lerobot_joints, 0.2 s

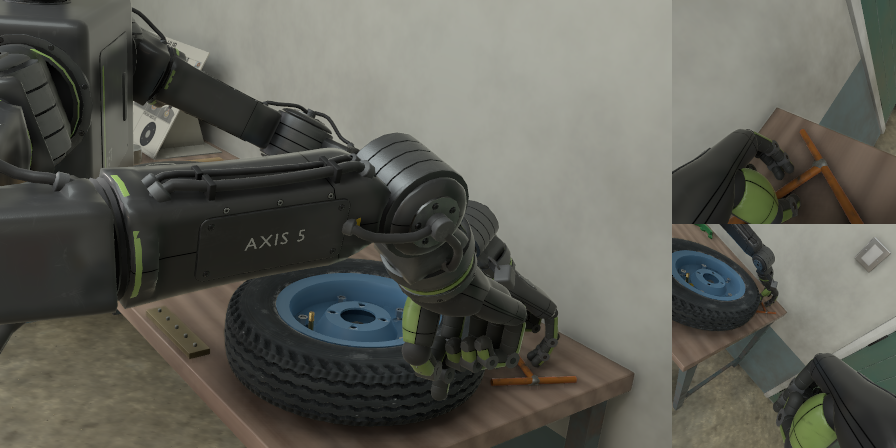R joints 109 85 -107 112 105 -56 -22, 423 -335 244, 0 -1 -100, 70 71 0, 0, tips 21 44 81, 18 48 125, 6 44 75, -10 40 66, -22 39 60. L joints 62 17 -77 54 34 -53 56, 662 133 18, 0 1 -100, -100 -10 0, 24, tips 15 -27 124, 24 -66 125, 6 -66 125, -9 -40 66, -21 -39 60. Torso joints 468. Base. Camera 265 -934 607, 9 93 -34, 99 -7 7
{"right_j1.pos": 108.8, "right_j2.pos": 84.8, "right_j3.pos": -107.0, "right_j4.pos": 112.2, "right_j5.pos": 104.8, "right_j6.pos": -56.0, "right_j7.pos": -22.3, "right_grip.pos": 0, "right_thumb_x.pos": 21.4, "right_thumb_y.pos": 44.4, "right_thumb_z.pos": 80.5, "right_index_x.pos": 17.5, "right_index_y.pos": 48.2, "right_index_z.pos": 124.7, "right_middle_x.pos": 5.8, "right_middle_y.pos": 43.7, "right_middle_z.pos": 74.6, "right_ring_x.pos": -9.9, "right_ring_y.pos": 39.9, "right_ring_z.pos": 65.9, "right_little_x.pos": -22.2, "right_little_y.pos": 39.0, "right_little_z.pos": 59.7, "left_j1.pos": 61.8, "left_j2.pos": 16.6, "left_j3.pos": -76.7, "left_j4.pos": 53.8, "left_j5.pos": 34.2, "left_j6.pos": -53.3, "left_j7.pos": 55.6, "left_grip.pos": 25, "left_thumb_x.pos": 14.7, "left_thumb_y.pos": -26.8, "left_thumb_z.pos": 124.0, "left_index_x.pos": 23.6, "left_index_y.pos": -65.9, "left_index_z.pos": 125.5, "left_middle_x.pos": 6.2, "left_middle_y.pos": -65.9, "left_middle_z.pos": 124.9, "left_ring_x.pos": -9.5, "left_ring_y.pos": -40.4, "left_ring_z.pos": 65.8, "left_little_x.pos": -21.2, "left_little_y.pos": -38.7, "left_little_z.pos": 59.6, "t1.pos": 468.1, "forward.pos": 0.0, "left.pos": 0.0, "turn_left.pos": 0.0}

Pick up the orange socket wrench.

{"right_j1.pos": 108.7, "right_j2.pos": 84.8, "right_j3.pos": -107.0, "right_j4.pos": 112.2, "right_j5.pos": 104.8, "right_j6.pos": -55.9, "right_j7.pos": -22.3, "right_grip.pos": 0, "right_thumb_x.pos": 21.9, "right_thumb_y.pos": 44.1, "right_thumb_z.pos": 80.6, "right_index_x.pos": 17.0, "right_index_y.pos": 48.3, "right_index_z.pos": 124.4, "right_middle_x.pos": 5.7, "right_middle_y.pos": 43.3, "right_middle_z.pos": 75.0, "right_ring_x.pos": -9.5, "right_ring_y.pos": 40.1, "right_ring_z.pos": 65.9, "right_little_x.pos": -22.1, "right_little_y.pos": 39.1, "right_little_z.pos": 59.5, "left_j1.pos": 61.4, "left_j2.pos": 16.3, "left_j3.pos": -76.7, "left_j4.pos": 52.9, "left_j5.pos": 33.9, "left_j6.pos": -52.6, "left_j7.pos": 55.6, "left_grip.pos": 26, "left_thumb_x.pos": 15.0, "left_thumb_y.pos": -26.6, "left_thumb_z.pos": 124.1, "left_index_x.pos": 24.1, "left_index_y.pos": -66.8, "left_index_z.pos": 125.4, "left_middle_x.pos": 6.2, "left_middle_y.pos": -66.0, "left_middle_z.pos": 124.8, "left_ring_x.pos": -9.5, "left_ring_y.pos": -39.9, "left_ring_z.pos": 64.9, "left_little_x.pos": -21.0, "left_little_y.pos": -38.7, "left_little_z.pos": 59.7, "t1.pos": 468.1, "forward.pos": 0.0, "left.pos": -0.1, "turn_left.pos": 0.0}
